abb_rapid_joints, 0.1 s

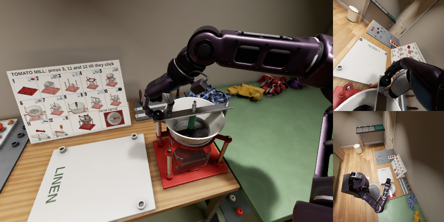R joints 120 51 -103 114 116 -56 -9, 436 -77 255, 1 -1 -100, 37 93 -1, 31, tips 12 18 105, 20 61 105, 5 61 105, -8 34 55, -18 33 50. Torso joints 659. Base. Head -14 41. Camera 133 -24 529, 73 -18 -66, -24 -97 0
MoveAbsJ [119.7,50.6,-102.6,113.7,115.7,-56.2,-8.5], vmax, fine, tool0;
g_MoveTo 31.1;
Set_thumb [12.4,17.5,104.7];
Set_index [19.9,61.1,105.4];
Set_middle [5.4,61.4,104.9];
Set_ring [-8.0,34.0,55.2];
Set_little [-18.1,32.6,49.7];
Set_torso [659.4];
Set_base [0.0,0.0,0.0];
Set_head [-14.0,41.0];

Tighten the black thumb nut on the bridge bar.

MoveAbsJ [110.3,45.9,-93.8,101.2,130.3,-70.2,-43.4], vmax, fine, tool0;
g_MoveTo 21.6;
Set_thumb [12.4,22.5,104.7];
Set_index [19.9,56.2,105.4];
Set_middle [5.4,57.4,105.0];
Set_ring [-8.0,34.0,54.7];
Set_little [-17.9,32.7,49.7];
Set_base [0.0,-0.1,0.0];
